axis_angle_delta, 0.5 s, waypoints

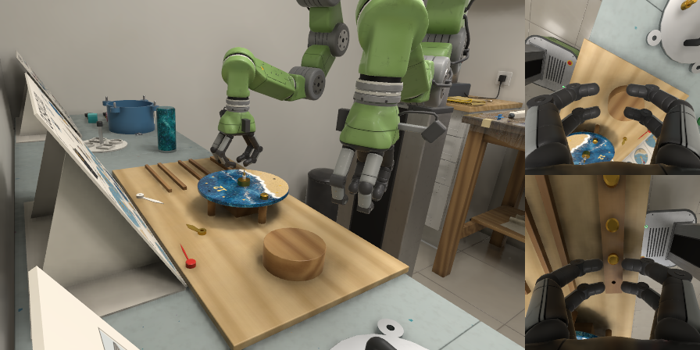R 392 -108 33, 0 0 -100, -100 2 0, 23, tips 18 -19 131, 18 19 131, -18 19 131, -18 -19 130. L 451 352 127, 0 0 -100, 91 41 0, 33, tips 18 25 131, 18 -25 131, -18 -25 130, -18 24 131. Base. Camera 851 661 340, -54 -76 -35, -83 56 6

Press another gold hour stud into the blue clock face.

right position: -0.1 0.1 -1.0; rotation: 0.57 -0.68 -0.46 0.1; gripper: 2.2; thumb: 0.0 0.2 0.0; index: 0.0 -0.2 0.0; middle: 0.0 -0.1 0.0; ring: 0.0 0.0 0.0
left position: 0.0 0.0 0.0; gripper: 3.3; thumb: 0.0 0.0 0.0; index: 0.0 0.0 0.1; middle: 0.0 0.0 0.0; ring: 0.0 0.0 0.0
base: 0.0 0.0 0.0
